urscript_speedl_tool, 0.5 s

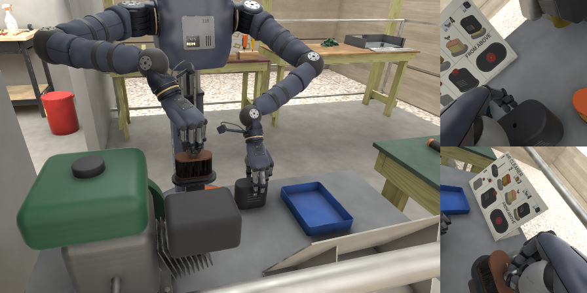R -61 350 627, 1 100 0, 78 -1 -62, 0, tips 17 41 122, 16 55 124, 6 44 72, -10 40 63, -21 39 57. L 118 555 759, 1 100 0, -24 0 97, 72, tips 15 -3 124, 24 -90 125, 7 -90 125, -10 -40 66, -21 -39 60. Base. Camera 633, 1 48 88, 100 -2 0

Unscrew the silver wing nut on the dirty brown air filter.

speedl(in_tool([0.000, 0.000, 0.001, 0.01, 0.00, -1.01]), a=5) # right
rq_move(255) # right
set_thumb([-0.004, -0.024, 0.019]) # right
set_index([-0.005, 0.019, 0.019]) # right
set_middle([0.000, 0.000, -0.008]) # right
set_ring([0.000, 0.000, -0.008]) # right
set_little([-0.001, 0.000, -0.005]) # right
speedl(in_tool([0.000, 0.001, -0.075, 0.00, 0.00, 0.00]), a=5) # left
rq_move(63) # left
set_thumb([0.000, 0.000, 0.000]) # left
set_index([0.000, 0.000, 0.000]) # left
set_middle([0.000, 0.000, 0.000]) # left
set_ring([0.000, 0.000, 0.000]) # left
set_little([0.000, 0.000, 0.000]) # left
set_base([0.000, 0.000, 0.000])
